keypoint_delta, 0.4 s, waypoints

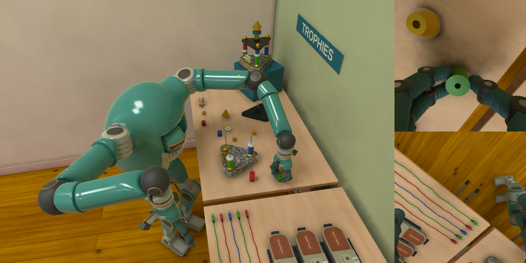R -159 749 413, 1 100 0, -75 0 66, 126, tips 0 -75 146, 12 74 147, -12 74 147. L 267 1031 791, 0 100 0, 53 0 -84, 17, tips 0 17 145, 12 -18 147, -12 -18 147. Base. Camera 1056, -8 66 74, 99 11 0

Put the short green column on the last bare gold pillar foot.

R499499500500501500501501501 L490475500492500513508500487t500488495i500510497m500508497 B500500500
